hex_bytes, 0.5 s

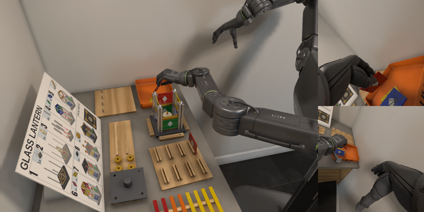R 283 445 961, 0 100 0, -84 0 53, 81, tips 13 -10 103, 18 89 104, 3 90 105, -11 90 102, -24 88 86. L 6 599 888, -56 79 25, 72 61 -32, 0, tips 13 -34 104, 17 -45 105, 3 -45 104, -10 -44 102, -23 -42 92. Base. Camera 695, -1 64 77, 100 1 0

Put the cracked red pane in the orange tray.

8008008008008008000008008008008008008008008008008008008008008008008038FD93F800800800FFF800800800800800800800800800800800800800800800800800800
